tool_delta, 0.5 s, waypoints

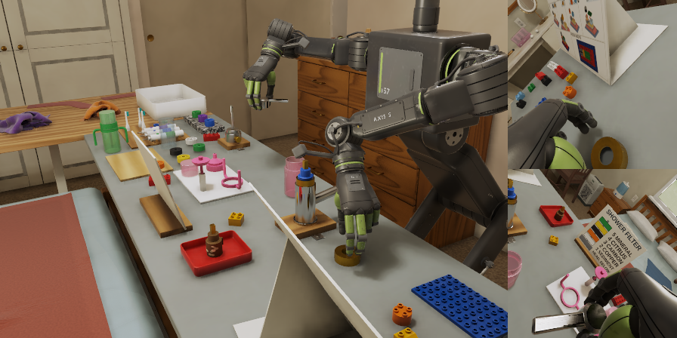R 13 323 1318, -1 100 0, -66 -1 -75, 30, tips 15 24 124, 23 69 125, 6 68 126, -10 43 56, -22 42 50. L 176 495 826, 0 100 0, -10 0 100, 67, tips 15 -6 124, 24 -88 125, 7 -88 125, -10 -40 66, -21 -39 59. Base. Camera 546, -1 37 93, 100 4 0

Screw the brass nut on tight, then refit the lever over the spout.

R500500500500500500486t502527491i498487496m500487495r500500500l501499501 L499501532500500500501t500500500i500500501m500500500r500500500l500500500 B500500500
